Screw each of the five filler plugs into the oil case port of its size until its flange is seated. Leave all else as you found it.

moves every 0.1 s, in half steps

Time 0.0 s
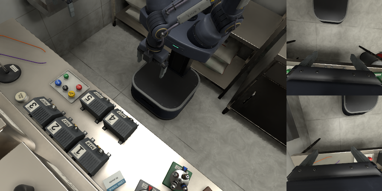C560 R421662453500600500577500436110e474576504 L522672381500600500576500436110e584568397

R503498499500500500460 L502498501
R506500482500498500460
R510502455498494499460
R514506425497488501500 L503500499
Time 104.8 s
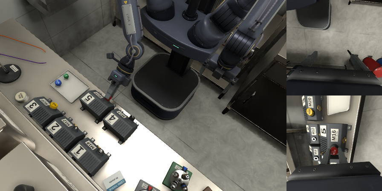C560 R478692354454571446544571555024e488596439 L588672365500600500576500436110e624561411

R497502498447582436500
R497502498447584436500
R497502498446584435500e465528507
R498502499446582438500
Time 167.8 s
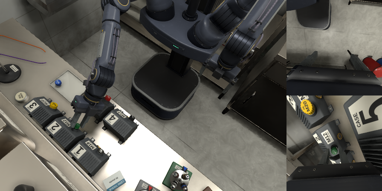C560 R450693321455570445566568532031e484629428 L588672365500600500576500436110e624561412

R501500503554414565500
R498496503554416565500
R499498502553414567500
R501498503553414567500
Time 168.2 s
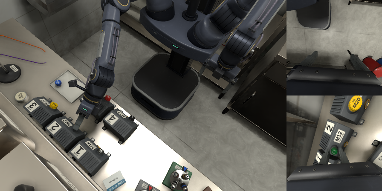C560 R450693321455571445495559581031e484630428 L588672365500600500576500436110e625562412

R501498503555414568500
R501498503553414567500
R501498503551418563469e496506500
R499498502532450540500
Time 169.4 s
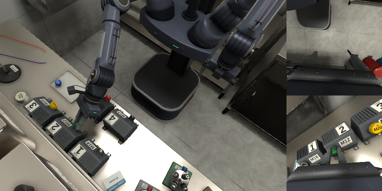C560 R450693320455571446459538583021e484630428 L588672365500600500576500436110e624561411

R501496503445586432500
R501496503443588431500e497506501
R500496504446584435500
R500498504446584435500
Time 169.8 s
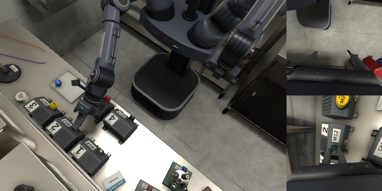C560 R450693320455570446536570561021e484630428 L588672365500600500576500436110e624561412

R500498504445588432500
R500498504445586432500
R500498504446584435500
R500498504445586432500e497504501
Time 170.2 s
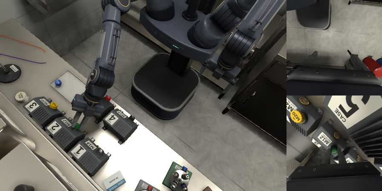C560 R450693320454571446586550493021e485630427 L588672365500600500576500436110e624561412

R500498504445584432500
R501498505445586432500
R501498505446586435500
R502498504445586432500e497506501
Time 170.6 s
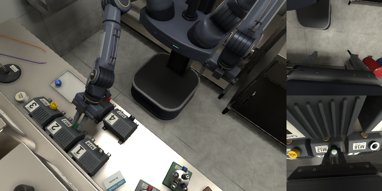C560 R450693320454570446571492430021e485629427 L588672365500600500576500436110e624561411

R502498504445586432500
R502498504444586434500
R502498504446584435500
R502498504447584433500
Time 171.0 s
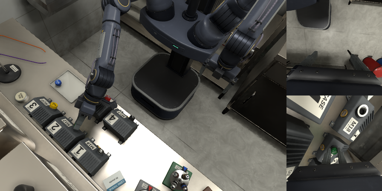C560 R450693320455571446502440420021e485630427 L588672365500600500576500436110e625561412

R502498504445586432500
R502498504444586434500e496506500
R502498504448580439500
R502498504466550459500
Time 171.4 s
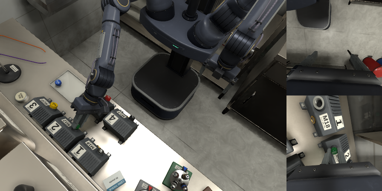C560 R450693320455571446435432466021e484630428 L588672365500600500576500436110e624561412

hold
R501496503498502499500
R501496503500500500500
hold
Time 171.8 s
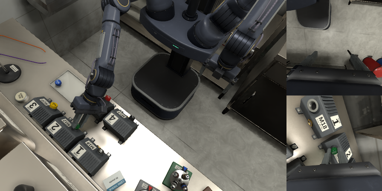C560 R450693320455571446432433469021e484630428 L588672365500600500576500436110e624561412

R501496503500500500510
hold
hold
hold
R501498503
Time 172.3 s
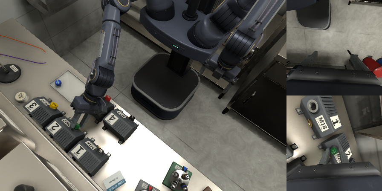C560 R450693320455571446432433469031e484630428 L588672365500600500576500436110e624561412

hold
R501500503502494504500
R501498503521464527500
R500498504543434553500
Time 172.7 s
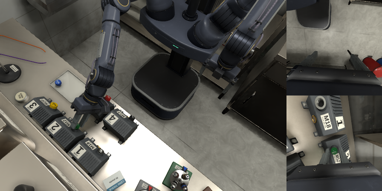C560 R450693320455571445448429452031e484630428 L588672365500600500576500436110e624561411

R501498503553418564500
R501498503556412566500
R501498503554414565500
R501498503553416567500
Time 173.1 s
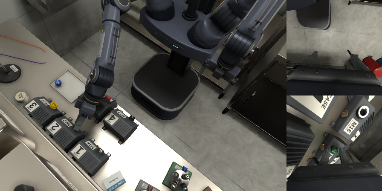C560 R450693320455571446525451416031e484629428 L588672365500600500576500436110e624561411

R501498503553414567500
R501498503554414565500
R498498503556414566500e497510501
R501498503555414568500
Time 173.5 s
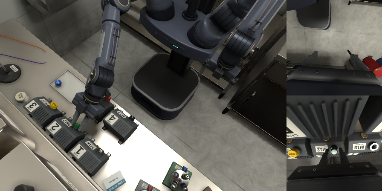C560 R450693320455571446582509444031e484630428 L588672365500600500576500436110e624561411

R501500503555414568500
R501498503553414567500
R501498503555412568500
R499496502554416565500
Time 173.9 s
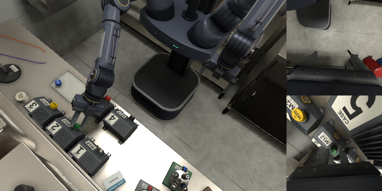C560 R450693321455571445578561515031e484629428 L588672365500600500576500436110e624561411

R501498503554416565500e498510499
R501498503554416565500
R498498503553416567500
R501498503553414567500
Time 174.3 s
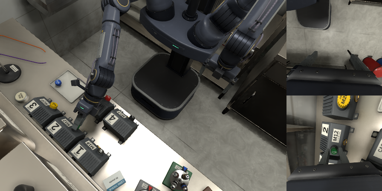C560 R450693320454571446515566574031e484630428 L588672365500600500576500436110e624561412

R501498503554414565500
R499498502554414565500
R501498503553414567500
R501498503549420562470
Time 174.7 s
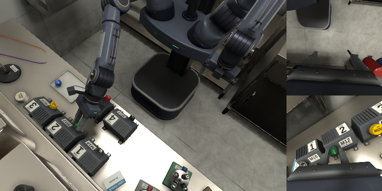C560 R450693321455571446441522578031e484630428 L588672365500600500576500436110e624561412

R501496503532450540500
R501498503511482513500
hold
R501498503500500500500
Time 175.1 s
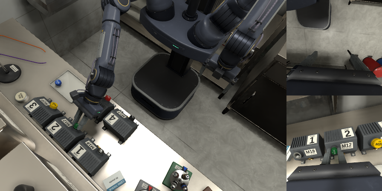C560 R450693320455571446428507569021e484630428 L588672365500600500576500436110e624561412

hold
R501498503496506495500e495510501
R501498503477534472500
R499498502456566448500
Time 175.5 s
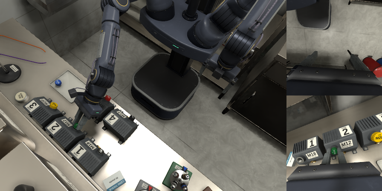C560 R450693320455571446443524579021e484630428 L588672365500600500576500436110e624561411

R499498502447582436500
R499498502445586432500
R499498502445586432500
R499498502444586434500
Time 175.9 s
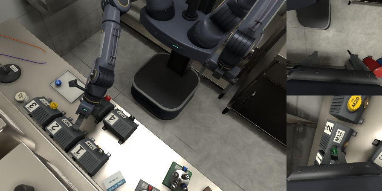C560 R450693320455571446518567572021e484630428 L588672365500600500576500436110e624561411

R501498503444586434500
R501498503445584432500e495506501
R501498503445586432500
R501498503445588432500
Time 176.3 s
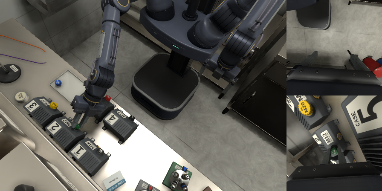C560 R450693320455571446579560512021e484630428 L588672365500600500576500436110e624561411

R501498503444586434500
R501500503444586434500
R501500503445584432500
R501500503445586432500e497508501
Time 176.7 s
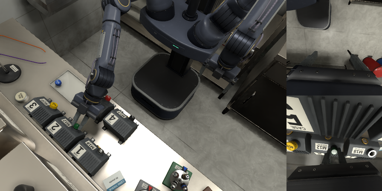C560 R450693320455571445581508442021e485630427 L588672365500600500576500436110e624561412

R501500503446584435500
R501500503443586431500
R501500503445586432500
R501500503445586432500
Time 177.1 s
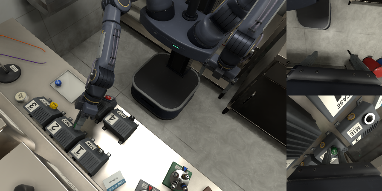C560 R450693320454571446522450416021e485630427 L588672365500600500576500436110e624561411

R501500503444584434500
R501498503445586432500e496508500
R501498503445588432500
R501498503447582436500
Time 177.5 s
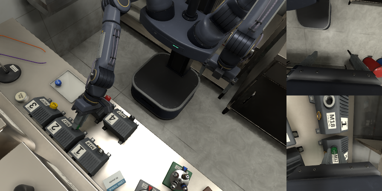C560 R450693320454571446446430453021e485630427 L588672365500600500576500436110e624561411

R501498503467550462500
R501498503488518486500
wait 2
R501498503500500500510
hold
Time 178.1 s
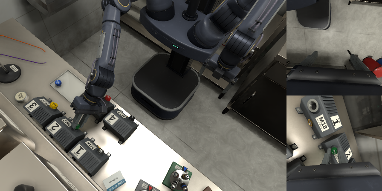C560 R450693320455571446432433469021e485630427 L588672365500600500576500436110e624561411

hold
hold
hold
hold
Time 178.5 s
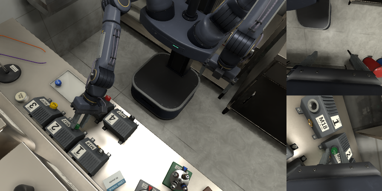C560 R450693320455571446432433469031e485630427 L588672365500600500576500436110e624561411

R499498502511482513500
R499498502532448540500
R501498503549424559500
R501496503555414568500
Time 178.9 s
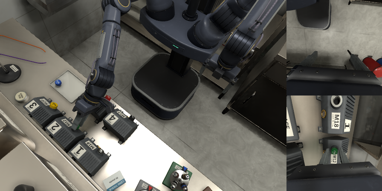C560 R450693320455571446475431432031e485630427 L588672365500600500576500436110e624561411

R501498503555412568500
R501498503554414565500
R500498504556414566500
R501498503555414568500e496508502
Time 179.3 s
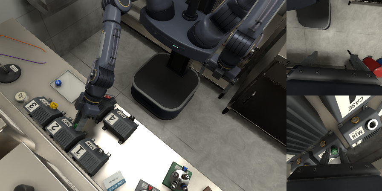C560 R450693320455571446551470419031e485630427 L588672365500600500576500436110e624561411

R499498502555412568500
R498500503556412566500
R501498503555414568500
R501498503553414567500
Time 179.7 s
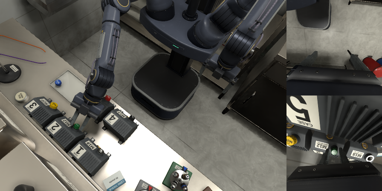C560 R450693320455570445589533468031e484630428 L588672365500600500576500436110e624561411

R501496503555412568500
R498496503554416565500
R501498503554416565500
R502500501555414568500e499510502
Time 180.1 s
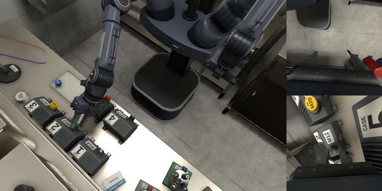C560 R450693320455571446559569541031e485630427 L588672365500600500576500436110e624561411

R501498503553414567500
R500498504554416565500
R498498503553414567500
R501498503553414567500
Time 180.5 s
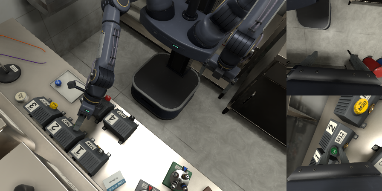C560 R450693320455571445485554583031e484630428 L588672365500600500576500436110e624561411

R499498502555414568500
R502498501554414565500
R501498503544432552470
R500496504520466526500
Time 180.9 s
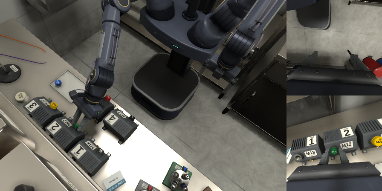C560 R450693320455571446429508570031e484630427 L588672365500600500576500436110e624561411

R501498503505490508500
hold
hold
hold
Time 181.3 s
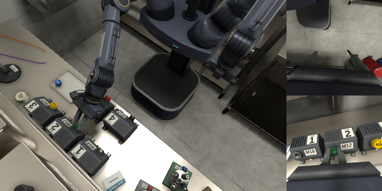C560 R450693320455571445428507569021e484630428 L588672365500600500576500436110e624561411

R501498503488520486500e497510501
R501498503466554459500
R501498503451576441500
R501498503446586435500
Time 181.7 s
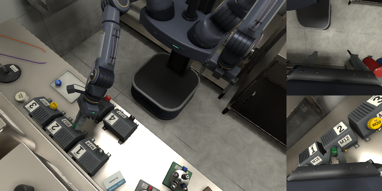C560 R450693320455570445468544584021e484631428 L588672365500600500576500436110e624561412

R501498503445586432500
R501498503445586432500
R501498503445586432500
R501498503445586432500e498506499
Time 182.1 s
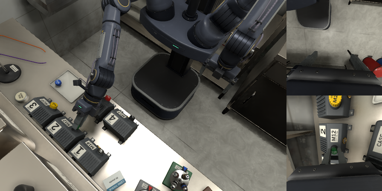C560 R450693320455570445546571553021e485630427 L588672365500600500576500436110e624561412

R501498503447586433500
R501498503447584433500
R501498503446584435500
R501498503446584435500
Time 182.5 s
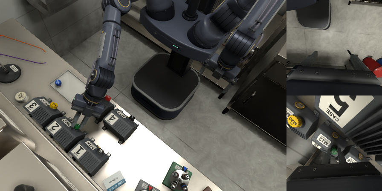C560 R450693320454570446588544483021e485630427 L588672365500600500576500436110e624561412

R501498503445584432500e496504502
R501498503445586432500
R501498503443586431500
R501498503444584434500
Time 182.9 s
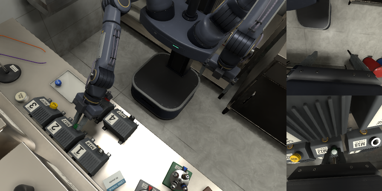C560 R449693320455571446565484425021e485630427 L588672365500600500576500436110e624561411

R501498503445586432500
R501498503443586431500e496506500
R501498503444586434500
R501498503446584435500
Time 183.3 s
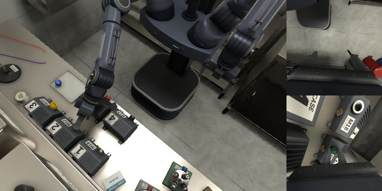C560 R449693320454571446492436423021e485630427 L588672365500600500576500436110e624561412

R501498503444586434500
R501498503444586434500
R501498503456566448500
R501498503478532475500
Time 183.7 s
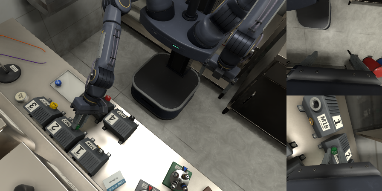C560 R449693320455571446433433468021e485630427 L588672365500600500576500436110e625561412

hold
hold
R501498503500500500510
hold
